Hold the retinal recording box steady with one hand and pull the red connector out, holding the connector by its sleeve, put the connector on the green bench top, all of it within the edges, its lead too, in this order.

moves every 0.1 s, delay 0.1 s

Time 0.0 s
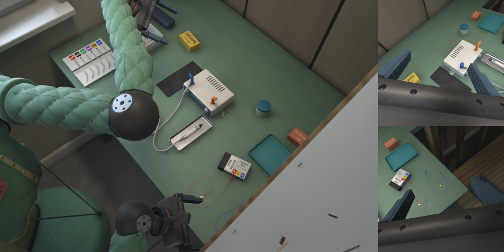C560 R514720303575565513518498402110e442727183 L488705467585552493474531409110e468660351

R499499501 L499499501
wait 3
Re499500500 L499500501e502502498
Le502500498
Re498499500 Le503501498
hold
Re498498500 Le503500499
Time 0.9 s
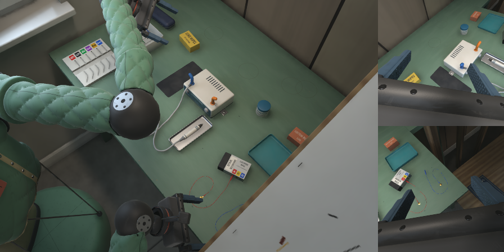C560 R513720303575565513518498402110e441726182 L488705467585552493474531409110e469658351

Re497497499 Le503499499
Re497495499 Le503498499
Re497497499 L498501502e503500499
Re497496500 Le503498499
R499499501e496495500 Le504497499
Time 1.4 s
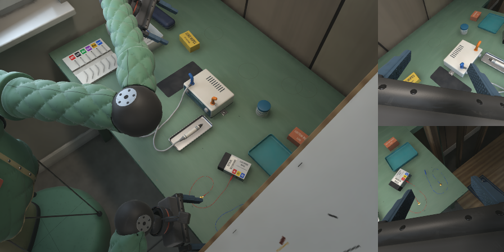C560 R514720303575565513518498402110e440722182 L487705467585552493474531409110e470655352

Re496495499 Le504497499
Re496494499 Le504496499
Re496494499 Le504496499
Re496493500 Le504496499
Re495493500 Le504496499
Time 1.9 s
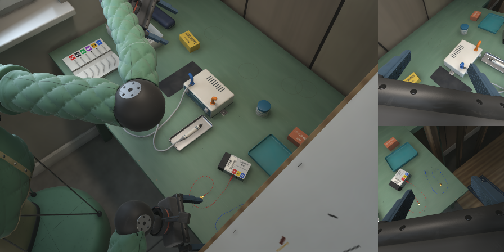C560 R514720303575565513518498402110e437718181 L488705467585552493474531409110e472651353

Re495492500 Le504496499
Re495492500 Le504495499
Re495492500 Le504495500
Re495490500 Le504495500
Re495490500 Le504495500
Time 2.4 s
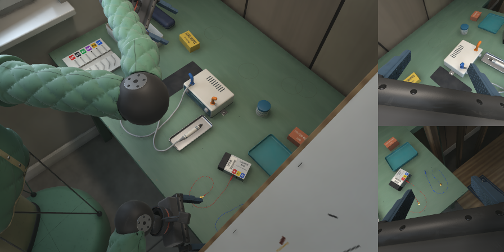C560 R514720303575565513518498402110e435712180 L488705467585552493474531409110e475647355

Re495491500 Le503494499
Re496491501 Le503495499
Re496491501 Le503495499
Re496490501 Le503495499
Re496490501 Le502495499
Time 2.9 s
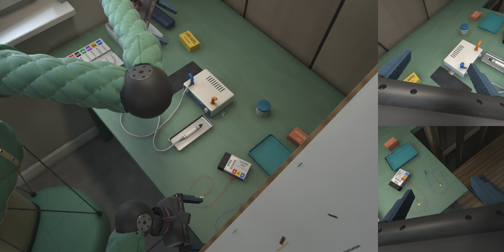C560 R514720303575565513518498402110e432706180 L488705467585552493474531409110e477643357

Re496491501 Le502495499
Re496491501 Le502495499
Re496490502 Le502494500
Re496490502 Le502494500
Re496490502 Le502494500
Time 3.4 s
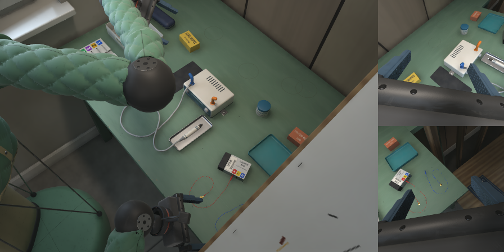C560 R514720303575565513518498402110e429700179 L488705467585552493474531409110e478638359

Re496490502 Le501495499
Re496490502 Le501494499
Re496490502 Le501494499
Re497489503 Le501494499
Re497489503 Le501494500
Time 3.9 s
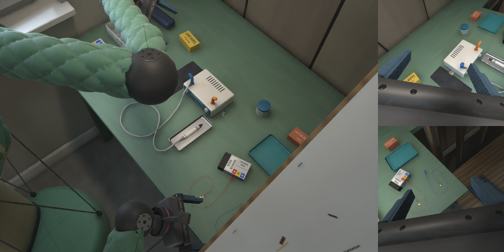C560 R514720303575565513518498402110e426694180 L488705467585552493474531409110e479635361

Re497489503 Le501493500
Re497489503 Le500493500
Re497489503 Le500494500
Re497489503 Le500493500
Re497489504 Le500493500
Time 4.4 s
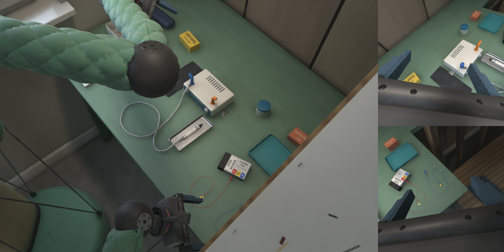C560 R514720303575565513518498402110e424688180 L488705467585552493474531409110e480631362

Re497488504 Le500493500
Re498488504 Le500493500
Re499490504 Le500494499
Re499492504 L498499501e499495499
Re499493504 Le499495499
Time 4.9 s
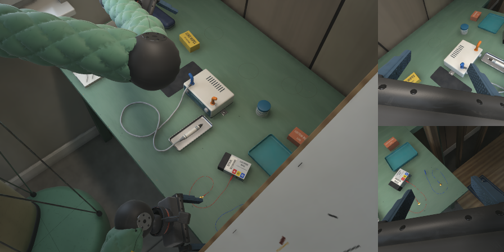C560 R514720303575565513518498402110e422682181 L488705467585552493474531409110e480627364

R499498501e500493504 L499498501e499495499
Re501494503 Le499496498
Re501495503 Le499497498
R498498501e500496503 Le499497499
Re501496503 Le499497499
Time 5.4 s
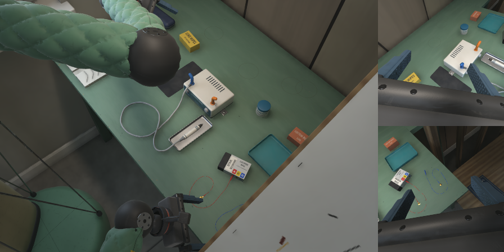C560 R514720303575565513518498402110e420678181 L488705467585552493474531409110e480625365

Re501496503 Le499498498
hold
R499497501 L499498501
R499498501
Re502499503 Le499498498
